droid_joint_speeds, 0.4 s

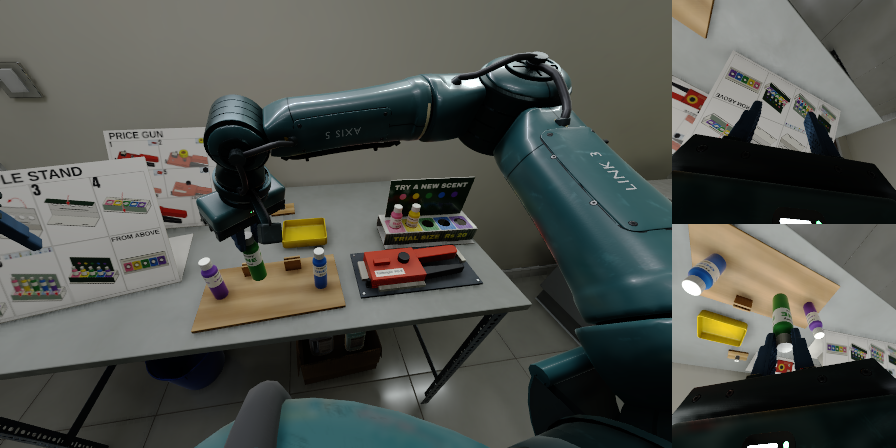R joints 111 14 -97 101 -86 73 -125, 439 51 1048, 29 18 -94, -55 83 -1, 21. L joints 120 73 -100 109 -92 93 -124, 456 385 1091, 32 12 -94, -36 93 0, 60. Torso joints 378. Base. Head -15 38. Camera 112 -23 1318, 76 -21 -62, -26 -97 0

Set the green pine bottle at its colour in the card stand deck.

[0.23, 0.49, 0.11, 0.18, 0.19, 0.30, 0.12, 0.85, 0.00, 0.00, 0.00, 0.00, 0.00, 0.00, 0.00, 0.46, 0.000, 0.000, 0.000, 0.000, 0.00, 0.00]
